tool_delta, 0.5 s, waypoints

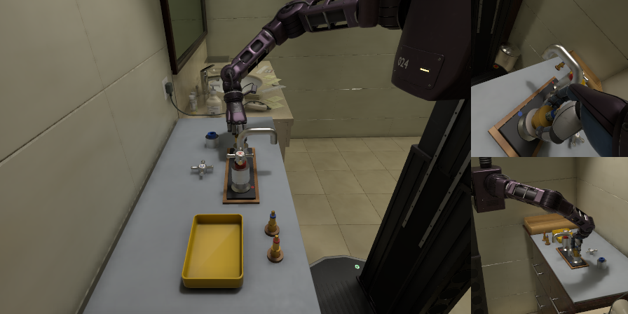R 5 407 754, -1 100 0, 16 1 -99, 33, tips 13 17 104, 20 62 105, 5 62 105, -8 34 54, -18 33 48. Base. Camera 1321, -2 54 84, 100 3 0

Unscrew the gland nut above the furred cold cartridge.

R500502500499500374485t501520495i499488498m500490498r500500497l501500497
